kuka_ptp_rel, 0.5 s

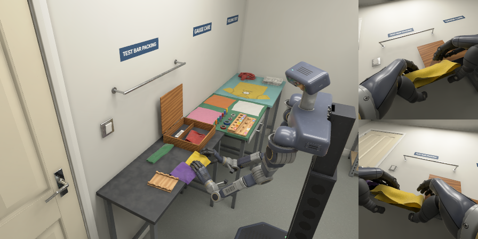R joints 2 11 -11 42 163 -65 -154, 554 -58 793, 82 53 -20, 24 0 97, 70, tips 15 4 124, 21 89 125, 4 90 125, -13 90 122, -28 92 108. L joints -56 29 102 42 100 -75 -144, 559 31 777, 83 -48 -27, -31 0 -95, 59, tips 15 -10 124, 21 -84 125, 4 -85 125, -13 -85 121, -27 -86 109. Torso joints 569. Base. Camera 38 1206 1831, 43 -77 -48, -87 -49 1

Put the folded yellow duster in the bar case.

R: PTP_REL {A1 -3.46, A2 -0.10, A3 5.05, A4 0.11, A5 -1.95, A6 -0.11, A7 0.69}
R: GRIP(70.1)
R: SET_ring({ring_x 0.0, ring_y -1.9, ring_z 0.0})
R: SET_little({little_x -0.1, little_y -1.6, little_z 0.4})
L: PTP_REL {A1 -1.48, A2 0.70, A3 0.32, A4 2.76, A5 -0.13, A6 1.34, A7 1.75}
L: GRIP(58.7)
L: SET_middle({middle_x 1.1, middle_y -0.9, middle_z 0.1})
L: SET_ring({ring_x 0.5, ring_y -1.6, ring_z 0.0})
